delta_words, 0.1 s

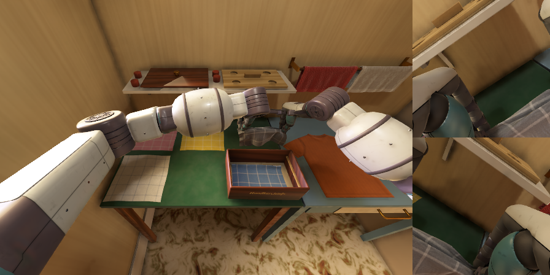R 361 496 557, 0 100 8, 0 -8 100, 0, tips 19 42 154, 26 61 154, 6 60 155. L 175 494 561, 0 100 8, 0 8 -100, 0, tips 19 -43 151, 27 -58 153, 7 -52 150. Base. Head 0 46. Camera 683, 0 72 70, 100 0 0

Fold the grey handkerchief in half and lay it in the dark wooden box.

R up 23 near 13 tipaway 0t506530489i503482492m501491495 L left 3 up 23 near 12 tipleft 1t505481493i502514494m500501500 B500500500
